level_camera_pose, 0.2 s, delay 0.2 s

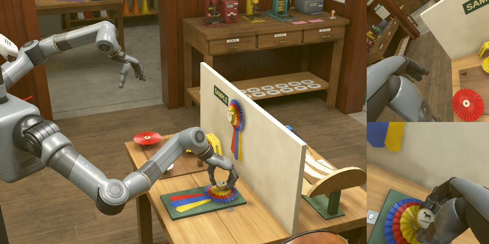R 124 931 1428, 0 100 1, 100 0 3, 38, tips 17 20 124, 26 74 125, 6 75 125, -15 69 121. L -226 674 1808, 0 100 0, -67 0 -74, 96, tips 17 13 122, 29 -106 123, 6 -107 125, -18 -107 121. Base. Camera 990, -1 43 90, 100 2 0
R531733607500600501600500503038t500500500i500500500m500500500r500500500 L443669702500600500433500426096t500500500i500500500m500500500r500500500 B500500500

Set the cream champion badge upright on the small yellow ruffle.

R531733607500600501600500502022t501507499i500496499m500497500
